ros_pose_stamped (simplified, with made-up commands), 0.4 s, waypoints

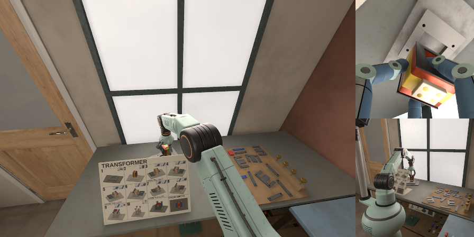R 628 195 116, -1 -1 -100, 90 44 -1, 20, tips 0 -18 145, 17 9 145, -15 8 144. Base. Camera 58 199 734, 84 -11 -54, -13 -99 0
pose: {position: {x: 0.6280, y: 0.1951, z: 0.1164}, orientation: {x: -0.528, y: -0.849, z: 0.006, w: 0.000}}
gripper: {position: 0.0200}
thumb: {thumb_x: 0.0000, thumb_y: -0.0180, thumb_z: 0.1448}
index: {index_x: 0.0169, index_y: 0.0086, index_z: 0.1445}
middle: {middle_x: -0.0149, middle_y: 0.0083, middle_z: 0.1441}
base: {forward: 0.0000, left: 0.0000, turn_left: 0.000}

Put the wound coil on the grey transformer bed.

pose: {position: {x: 0.6285, y: 0.2123, z: 0.0964}, orientation: {x: -0.540, y: -0.842, z: 0.001, w: -0.001}}
gripper: {position: 0.0052}
thumb: {thumb_x: 0.0000, thumb_y: -0.0071, thumb_z: 0.1398}
index: {index_x: 0.0088, index_y: 0.0006, index_z: 0.1395}
middle: {middle_x: -0.0069, middle_y: 0.0003, middle_z: 0.1391}
base: {forward: 0.0000, left: 0.0001, turn_left: 0.000}
